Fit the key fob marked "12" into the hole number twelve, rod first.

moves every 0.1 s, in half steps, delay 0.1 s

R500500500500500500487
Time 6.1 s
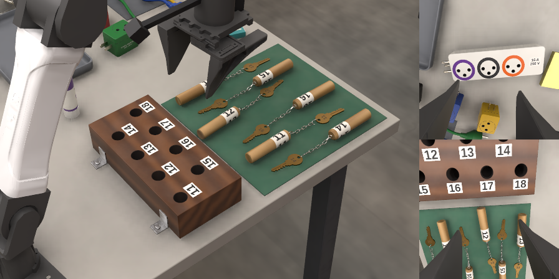C544 R490666448498600498428499570075 L384668552499600498428500570075

R511512506498502500500
R529532518496504501485
R543546527492506502500
R549550528492508502487
R551548528492508502500
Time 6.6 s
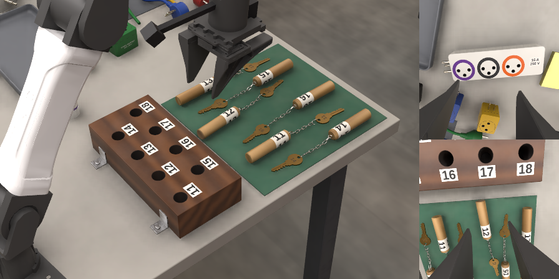C544 R496673452497600495430501572038 L384668552499600498429500570075

R549548526493508504500
R535540519493506504500
R516524507
hold
hold
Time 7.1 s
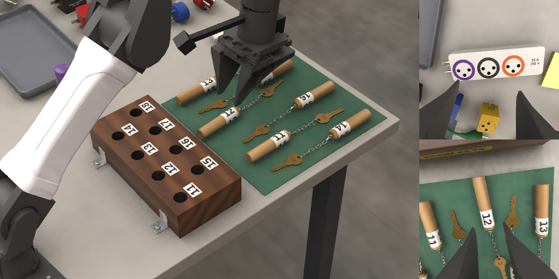C544 R505682457496600492434503575036 L384668552499600498428500570075

R497502495
R498520492498502500500
R500540490
R498546492498500500500
R503536497
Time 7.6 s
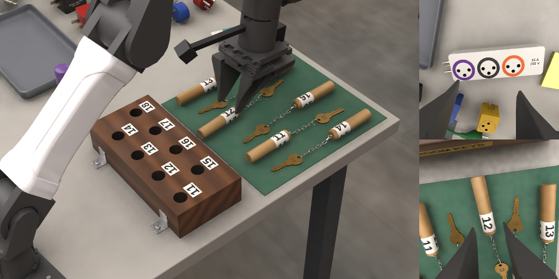C544 R505687457495600492434503575036 L384668552499600498428500570075

R504524499502500498500
R504518499
hold
R502504498500500498464
hold
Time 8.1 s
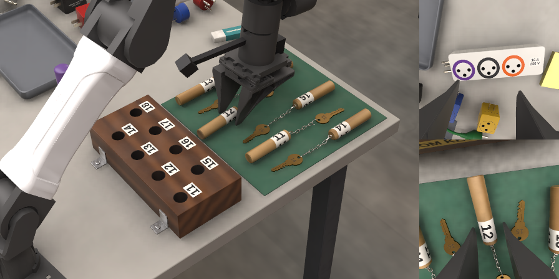C544 R505691457496600492434503575034 L384668552499600498429500570075

hold
hold
hold
hold
R496478491500506500500
R490452484500516500500
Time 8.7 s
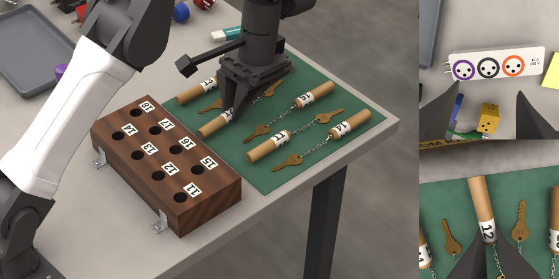C544 R505690456496600492435503576017 L384668552499600498429500570075

R486436474502528500500
R484436465502540500500
R480438457502550500500
R477440454504556499500
R475448454504558499500
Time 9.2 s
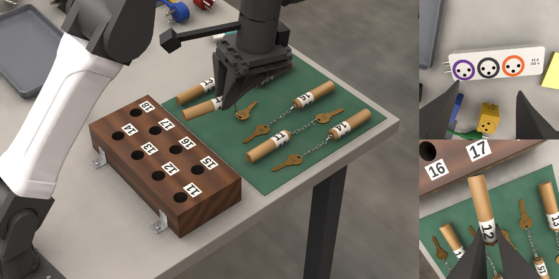C544 R501677449494600495461503592017 L384668552499600498428500570075

R474458455504560499500
R474474455504560499500
R475488454506558499500
R475496454506558499500
R475500452506560499500
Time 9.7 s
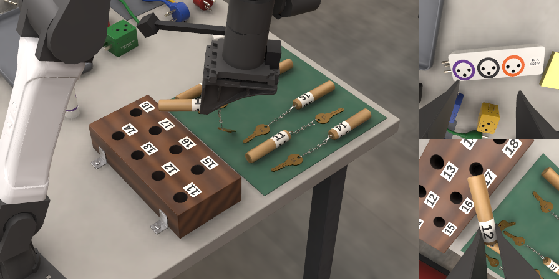C544 R495670437494600501511500599017 L384668552499600498428500570075

R475500454504558499500
R475502454504558501500
R475504454504558501500
R475510454504560499500
R475516454506560499500
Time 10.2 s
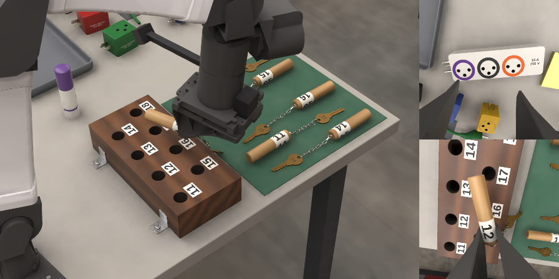C544 R489671425496600506558497582017 L384668552499600498428500570075

R476520458506556499500
R486514472502536500500
hold
R498502498
hold
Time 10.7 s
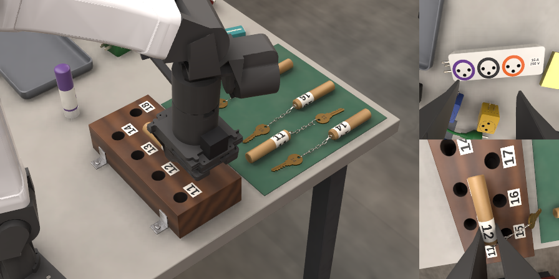C544 R486674418499600509580495560017 L384668552499600498429500570075

hold
R502510491
R503524487498500502500
R502528489
R501524494498500502510
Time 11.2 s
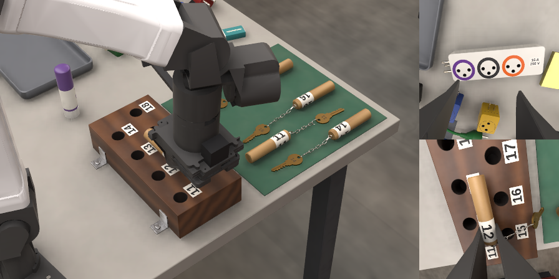C544 R486678416498600508580496560017 L384668552499600498428500570075

R499514496
hold
hold
R500504498501500504500
R498502500516500515500
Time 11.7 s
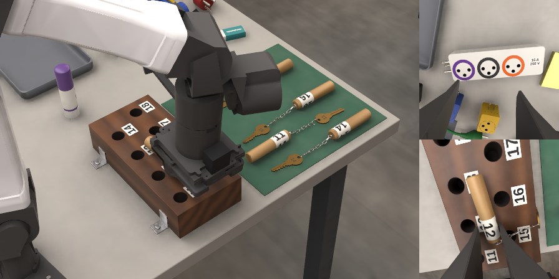C544 R487679416498600508580496560027 L384668552499600498428500570075

R497498505533498528500
R498494509542498532500
R498494511539498530500
R500494508529500522500
R501498504515500511473
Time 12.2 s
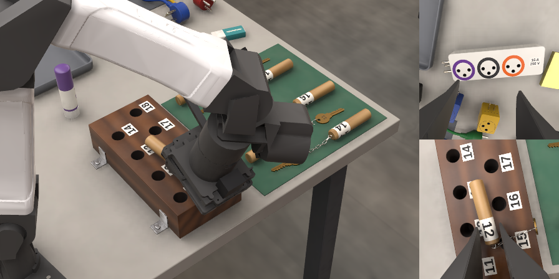C544 R486679417476591534580498560027 L384668552499600498429500570075

hold
R500500500502500502500
hold
hold
hold
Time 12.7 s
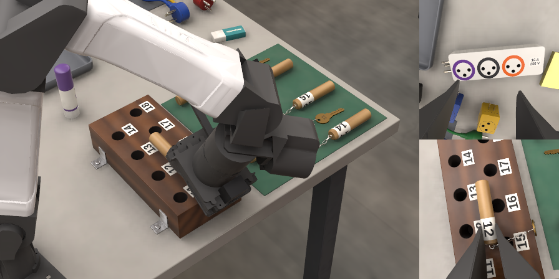C544 R486679418474589538580498560017 L384668552499600498429500570075

R502478498491490486500
R501458494483478469500
R500450492478472456500
R496460491476472458500
R494470491474472459500
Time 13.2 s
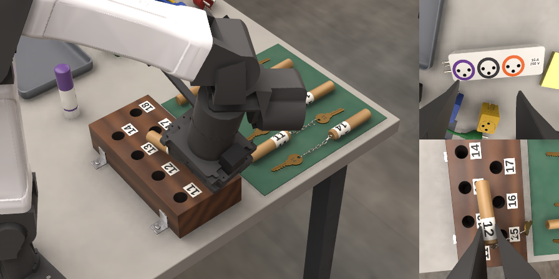C544 R486671417490596525569489571017 L384668552499600498429500570075

R493476489474472459500
R494478491476472458500
R496478491476472458500
R496478493476472458500
R496482493476472456500
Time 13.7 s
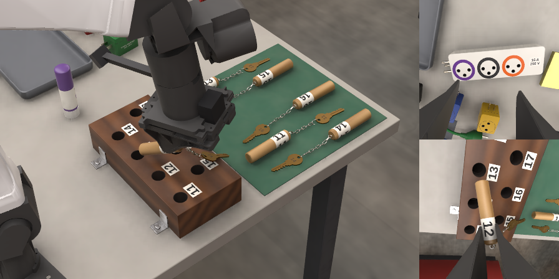C544 R485665415522597506545485588017 L384668552499600498428500570075

R499484494476470456500
R499486494476470456500
R499490496478472456500
R499496494478472456500
R501502496476472456500
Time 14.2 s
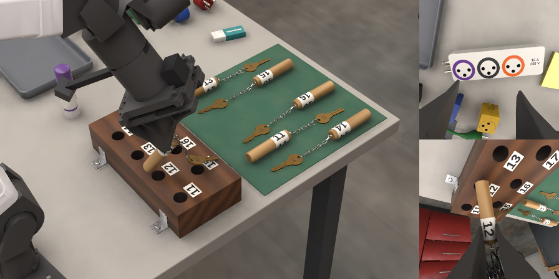C544 R484662414556583497517492598017 L384668552499600498428500570075

R500506498479474460500
R500504500486482472500
hold
hold
hold
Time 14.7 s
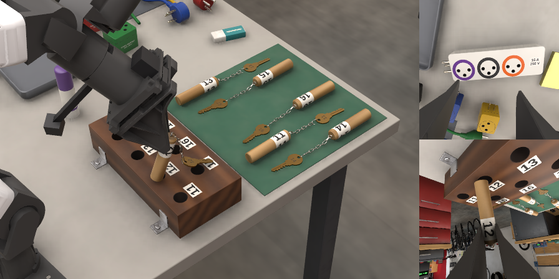C544 R484662414574568499501501600017 L384668552499600498429500570075

R502504498501502496500
R498504500505502493500
R500506500505502493500
R500510502503502495500
R500514502501502494500
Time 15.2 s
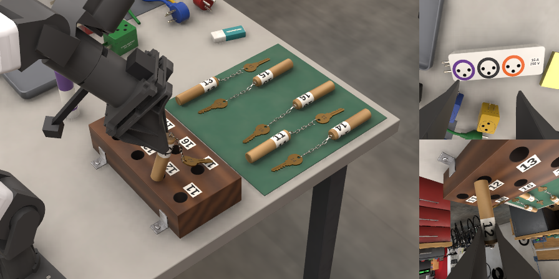C544 R483662415576565501501498600017 L384668552499600498428500570075

R498516502502502489500
R492518502500502484500
R488522503500502480500
R484524502500502480500
R482530502500502482500
